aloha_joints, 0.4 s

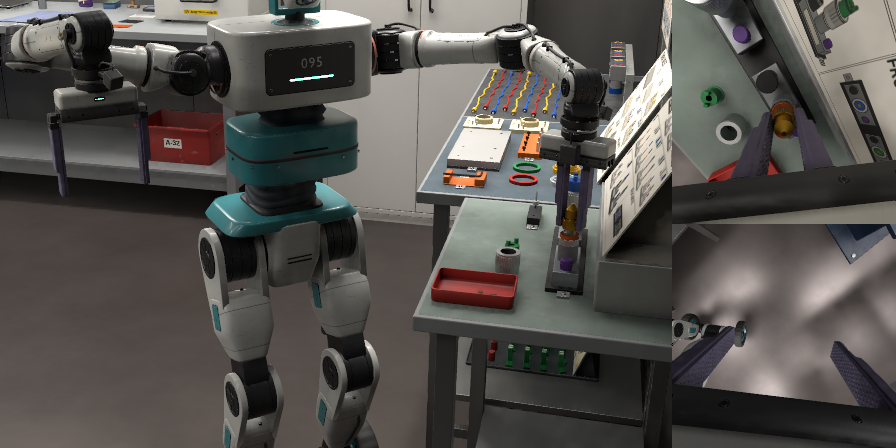R joints 11 104 5 103 108 -103 14, 342 -487 246, 0 0 -100, 0 -100 0, 128. L joints 99 34 -105 53 102 -86 135, 608 322 119, 0 0 -100, 89 45 0, 29. Torso joints 388. Base. Camera 1883 -815 771, -83 42 -37, 45 89 -1
[1.733, 0.589, -1.834, 0.934, 1.779, -1.510, 2.364, 0.23, 0.192, 1.818, 0.096, 1.801, 1.881, -1.792, 0.253, 1.00, 0.388, 0.000, 0.000, 0.000]

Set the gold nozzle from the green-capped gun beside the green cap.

[1.846, 0.607, -1.848, 0.968, 1.820, -1.596, 2.358, 0.00, 0.194, 1.820, 0.098, 1.801, 1.884, -1.794, 0.254, 1.00, 0.387, 0.000, 0.000, 0.000]
